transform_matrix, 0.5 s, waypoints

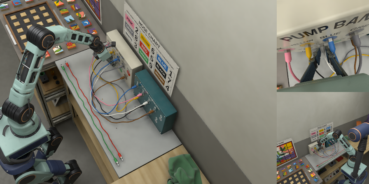R 631 140 72, 42 -3 -91, -8 -100 -1, 20. Base. Camera -12 -875 1543, 37 42 -83, 81 -58 6
matrix: 0.902 -0.084 0.424 0.631 -0.078 -0.996 -0.030 0.140 0.425 -0.006 -0.905 0.072; gripper: 0.020
base: 0.000 0.000 0.000

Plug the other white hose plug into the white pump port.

matrix: 0.903 -0.090 0.420 0.613 -0.085 -0.996 -0.030 0.140 0.421 -0.009 -0.907 0.107; gripper: 0.021
